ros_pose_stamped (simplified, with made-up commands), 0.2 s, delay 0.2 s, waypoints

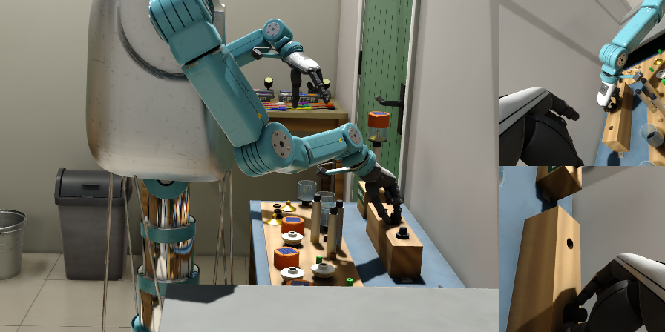R 516 5 850, 33 -33 -88, 70 71 0, 16, tips 15 25 124, 15 68 125, 7 45 66. L 344 293 1063, 17 -20 -97, -60 75 -26, 72, tips 15 12 123, 15 -105 124, 6 -44 74. Base. Camera 134 -1652 1404, 3 97 -26, 100 -2 3
right_pose: {position: {x: 0.5161, y: 0.0049, z: 0.8495}, orientation: {x: 0.369, y: 0.898, z: -0.093, w: 0.222}}
right_gripper: {position: 0.0162}
right_thumb: {thumb_x: 0.0151, thumb_y: 0.0253, thumb_z: 0.1242}
right_index: {index_x: 0.0154, index_y: 0.0684, index_z: 0.1253}
right_middle: {middle_x: 0.0068, middle_y: 0.0445, middle_z: 0.0661}
left_pose: {position: {x: 0.3443, y: 0.2926, z: 1.0628}, orientation: {x: -0.328, y: 0.935, z: -0.123, w: 0.046}}
left_gripper: {position: 0.0718}
left_thumb: {thumb_x: 0.0152, thumb_y: 0.0123, thumb_z: 0.1230}
left_index: {index_x: 0.0153, index_y: -0.1054, index_z: 0.1237}
left_middle: {middle_x: 0.0063, middle_y: -0.0437, middle_z: 0.0745}
base: {forward: 0.0000, left: 0.0000, turn_left: 0.000}

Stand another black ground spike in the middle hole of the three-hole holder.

right_pose: {position: {x: 0.5161, y: 0.0049, z: 0.8645}, orientation: {x: 0.369, y: 0.898, z: -0.093, w: 0.221}}
right_gripper: {position: 0.0254}
right_thumb: {thumb_x: 0.0151, thumb_y: 0.0197, thumb_z: 0.1242}
right_index: {index_x: 0.0154, index_y: 0.0770, index_z: 0.1253}
right_middle: {middle_x: 0.0063, middle_y: 0.0439, middle_z: 0.0731}
left_pose: {position: {x: 0.3446, y: 0.2930, z: 1.0627}, orientation: {x: -0.328, y: 0.935, z: -0.123, w: 0.046}}
left_thumb: {thumb_x: 0.0152, thumb_y: 0.0120, thumb_z: 0.1231}
left_index: {index_x: 0.0156, index_y: -0.1057, index_z: 0.1242}
left_middle: {middle_x: 0.0063, middle_y: -0.0434, middle_z: 0.0743}
base: {forward: -0.0004, left: -0.0002, turn_left: 0.000}
